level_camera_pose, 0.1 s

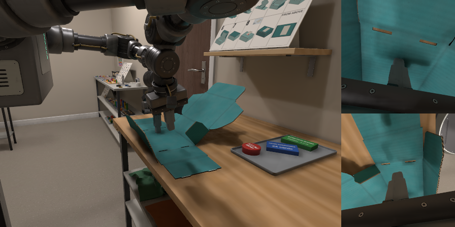R 0 202 610, 11 94 32, -90 23 -37, 0. L -52 281 793, 6 99 -13, 92 0 40, 0. Base. Camera 297, 0 26 97, 100 0 0
R500550403511594532410523463000 L487570448506599487592500540000 B500500500

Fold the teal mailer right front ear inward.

R493547387498593537408513463000 L487573448506599487592500540000
